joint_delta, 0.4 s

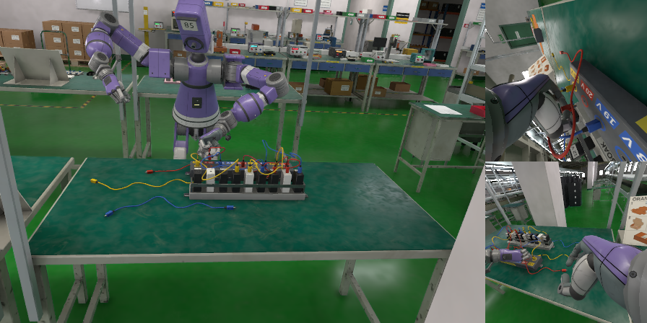R joints 39 130 -31 122 2 29 153, 406 -291 267, -5 63 -77, 100 3 -3, 9, tips 17 30 107, 18 64 108, 6 44 74, -10 40 66. L joints 120 39 -125 113 -10 -36 31, 580 53 86, 88 9 -46, -4 99 10, 2, tips 18 -34 106, 19 -57 108, 7 -45 63, -10 -44 55. Torso joints 416. Base. Camera 1967 -13 692, -90 14 -40, 12 99 7

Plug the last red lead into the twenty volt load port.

R500500499500500500500499t501500500i500500500m500500499r500500500 L454512527485452512524498t501491496i502509494m500499499 B500500500
